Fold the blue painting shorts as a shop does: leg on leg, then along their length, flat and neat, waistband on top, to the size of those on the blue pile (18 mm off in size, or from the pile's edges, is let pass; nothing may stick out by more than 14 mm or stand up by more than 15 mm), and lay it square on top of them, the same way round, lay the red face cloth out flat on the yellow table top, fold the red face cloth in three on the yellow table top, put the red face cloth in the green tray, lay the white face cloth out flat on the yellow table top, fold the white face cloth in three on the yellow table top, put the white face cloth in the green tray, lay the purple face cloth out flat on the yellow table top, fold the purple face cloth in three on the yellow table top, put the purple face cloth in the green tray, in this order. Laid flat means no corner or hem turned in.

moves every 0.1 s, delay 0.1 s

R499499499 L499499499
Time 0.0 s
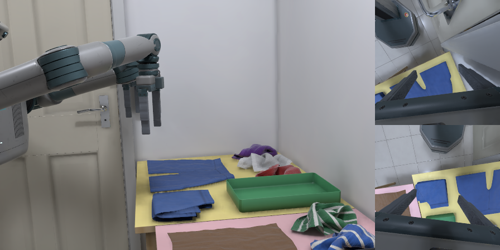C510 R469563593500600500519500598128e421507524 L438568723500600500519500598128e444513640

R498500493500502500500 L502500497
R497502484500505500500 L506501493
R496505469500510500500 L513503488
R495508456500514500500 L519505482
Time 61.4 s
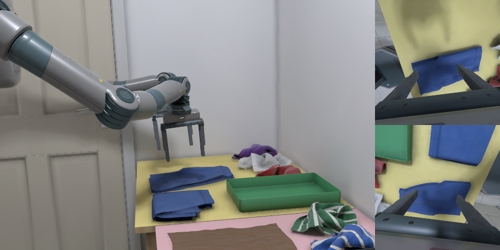C510 R495598636505599515401507486119e448537553 L484597677509599487599493514120e398538712

hold
hold
R499499498
hold
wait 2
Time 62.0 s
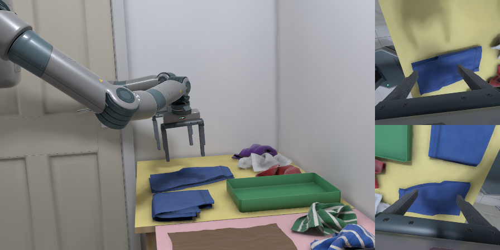C510 R494598636505599515401507486119e448537552 L484597677509599487599493514120e398538712

R500504502499500500491 L503504499500500501490
R501510506499500501471 L508511498500500502470
R502518510498501503500 L513521496500500503500
R503525512498501504484 L515528496500500504484
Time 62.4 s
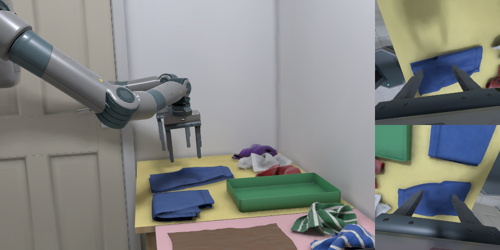C510 R495600637504599514401506486090e448537554 L486599676507599487599495514090e399537711

R503530512498501504500 L514533495501500504500
R501533511498500503496 L511535496501500504496
R500535509 L506537496
R499536506 L503536497
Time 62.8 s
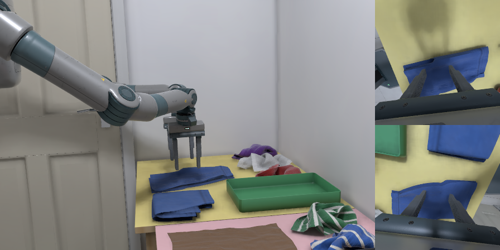C510 R496611641499599512401500486070e447537563 L491611675502599488599500513070e405536702

R499532503 L501532497
R499526502 L500525498
R500515500 L500515499
R499507500500500500497 L499507500500500499497
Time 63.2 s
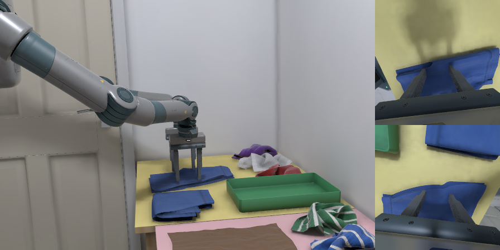C510 R496622643498599511401500486070e444538569 L492621674501599488599501513070e408537696

L499501499
hold
hold
hold
hold
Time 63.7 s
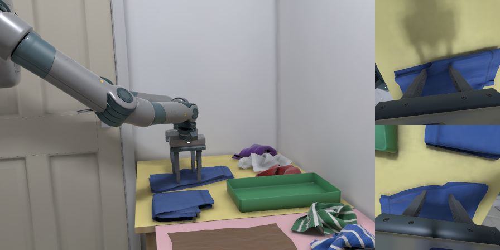C510 R496623643498599511401500486067e444538571 L492623674502599488599500513067e408538695

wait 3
L499498498
hold
hold
R499500499 L499499499
R499501499 L499501499
R499502500 L499502499
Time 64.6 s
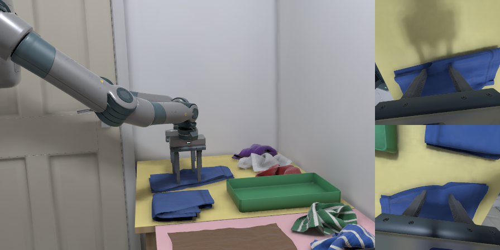C510 R496623643498599511401500486067e444538571 L492623674502599488599500513067e408538695

R499502500 L499502499
R499502500 L498502499
R499502499 L498502499
R499502500
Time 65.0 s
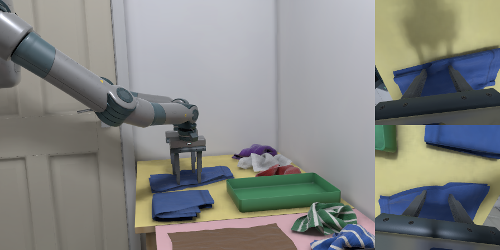C510 R496624643498599511401500486067e444538571 L492624674502599488599500513067e408538694

R499503500 L499500499
R498503500 L499501499
hold
L499501499
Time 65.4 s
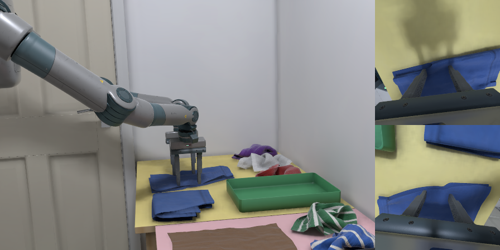C510 R496625643498599511401500486067e443538572 L492625673502599488599500513067e408538694

R499500499 L499501499
R499501499 L499501499
R499502500 L499501500
L499501500
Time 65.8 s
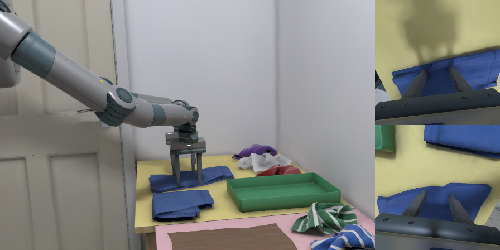C510 R496626643498599511401500486067e443538572 L492625673502599488599500513067e408538693

hold
R499502500501500500492 L499502499500500500492
hold
hold
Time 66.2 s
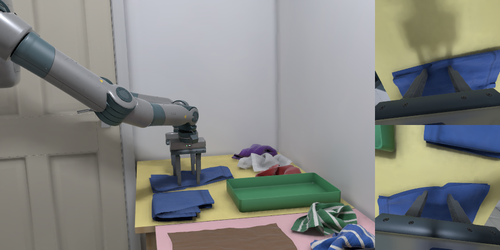C510 R496626644498599511401500486059e443538573 L492625673502599488599499513059e408538693

hold
R499502499500500499493 L498502500500500501493
hold
R499503499
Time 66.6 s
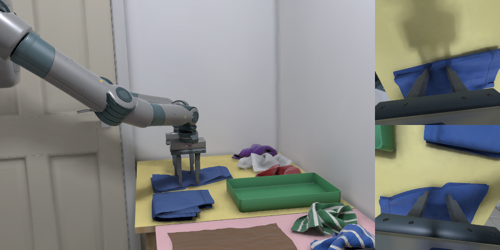C510 R496626644498599512401500486053e443538573 L492625673502599488599500513053e408538693

hold
R499503499500500500492 L497503500500499500493
hold
hold
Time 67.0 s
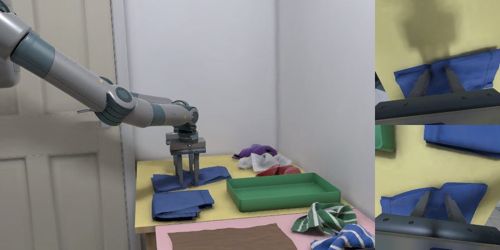C510 R496626644498599511401500486045e443538573 L492625673502599488599499514046e409538693

L498502500500500501500
R499502499500500500493 L498502500500500501492
L498503499
R499503499
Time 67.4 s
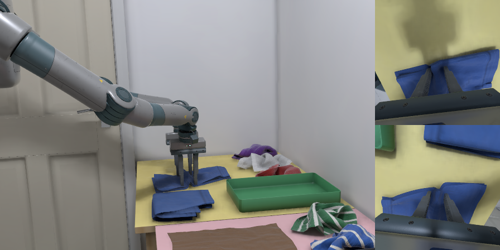C510 R496626644498599511401500486039e443538573 L492625673502599488599499514039e408538693

L497502499
R499503499500501499493 L497502500500500501494
hold
L498503500
hold
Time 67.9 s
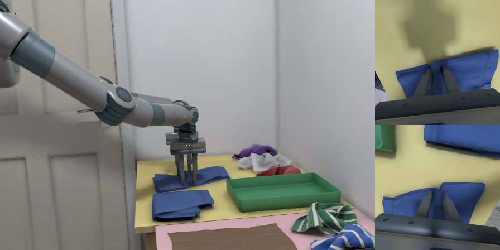C510 R496626644498599511401500487033e443538573 L492625673502599488599500514033e409538693

R499503499501500500492 L497503500500500500492
L497502500
hold
R499502499
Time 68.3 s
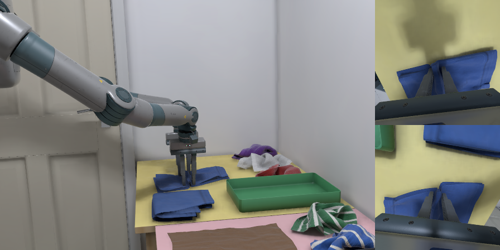C510 R496626644498599512401500487025e443538573 L492625673502599488599499514026e408538693

R499502499500500500493 L498503500499500501493
R499503499
hold
hold
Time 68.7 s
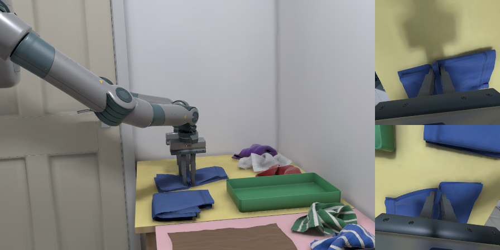C510 R496626644498599512401500487019e443538573 L492625673502599488599499514019e409538693

R499503499500500499490 L497503500500500501492
R499503499500500499490
R498503499500500500500
hold
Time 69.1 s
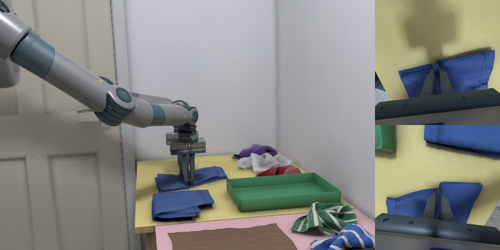C510 R496626644499599512401501487012e443539573 L492625673502599488599500513013e409538692

R498503499500500500495 L497502499500500500493
L497502499500500500493
L498503500500500500496
L498503500
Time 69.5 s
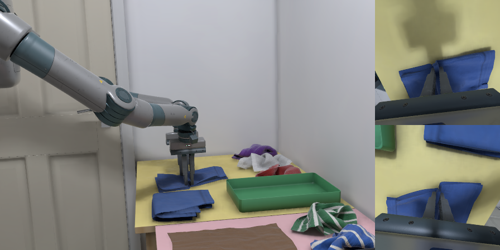C510 R496625644499599512401501486011e443539572 L492625673502599488599499513011e408538693

R498502499500500501495 L498503500500499501494
R499503499
R499503499
hold
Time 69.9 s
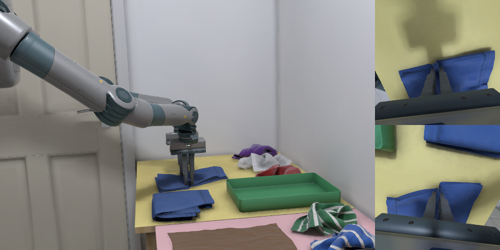C510 R496625644498599512401500486010e443539573 L492625673502599488599500514011e409538692

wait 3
R498496499 L497495500
R498487499 L497487500
R499475499 L498474500
R499463499 L499463499
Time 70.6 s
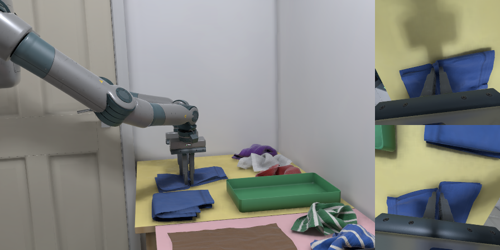C510 R496624644498599512401500486009e444539572 L492624673502599488599500514011e408538693

R499456499500500499500 L499456499
R498454499 L498454499500501499500
R499453497501500497500 L499453498500501497500
R500452496501500495500 L500451496501501495500
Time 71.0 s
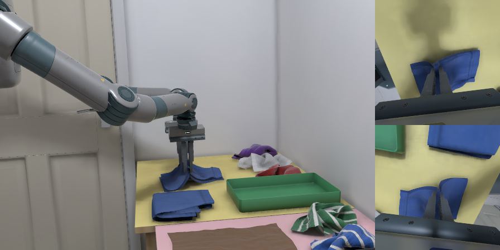C510 R496612644499599512401501486009e446537567 L492611673502599488599500514011e407536699

R500451493501500494500 L500451494501500494500
R500451491501500493500 L500451491501500494500
R500455488501500493500 L499455489501500493500
R500461487501500493500 L500461486501500493500
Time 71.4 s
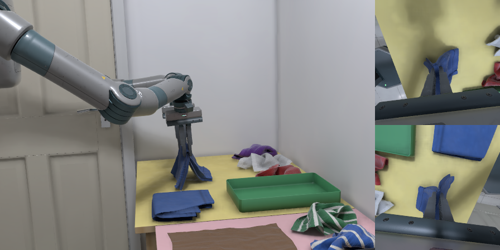C510 R497595642506599513401508487009e449535560 L492595672509599489599493513011e405535705

R501469483501501493500 L500469483501501492500
R501475479501501492500 L502476478501501492500
R503480471501501491500 L503480471501501491500
R503483463502501490500 L504483463501501491500
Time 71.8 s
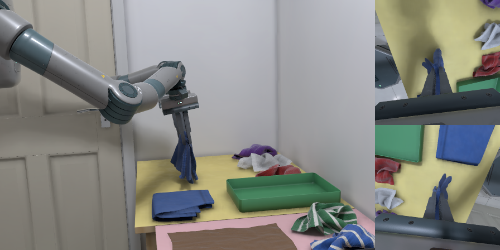C510 R497584637515598514402517487009e451534552 L493584667518598490598484513011e404535707

R504485456502501490500 L505484457501501490500
R504487452502501490500 L506486453502501490500
R505489450501500491500 L507489450502501490500
R505491450501500491500 L507491450502501490500
